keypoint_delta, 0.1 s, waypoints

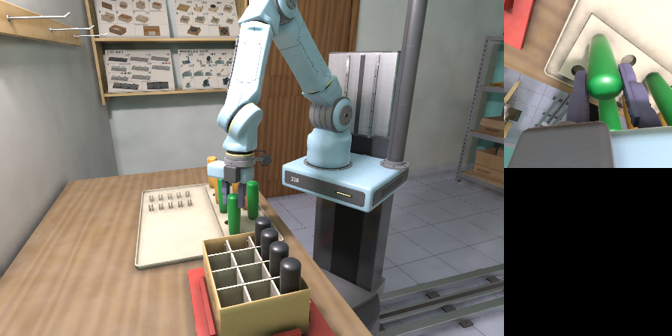R -34 318 663, -4 100 -7, -88 0 48, 30. Camera 427, -1 33 94, 100 2 0

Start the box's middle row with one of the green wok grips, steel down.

R498466499497500503507500497
